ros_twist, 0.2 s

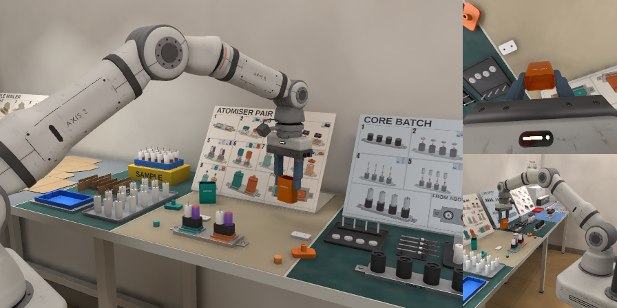R 750 -74 912, 0 0 -100, 5 100 0, 49. Base. Camera -61 -696 1208, 68 70 -21, 72 -70 0

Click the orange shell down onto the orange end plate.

twist: {linear: {x: -0.239, y: 0.049, z: 0.091}, angular: {x: 0.01, y: 0.03, z: 0.46}}
gripper: {position: 0.043}
cmd_vel: {linear: {x: 0.000, y: 0.000}, angular: {z: 0.00}}
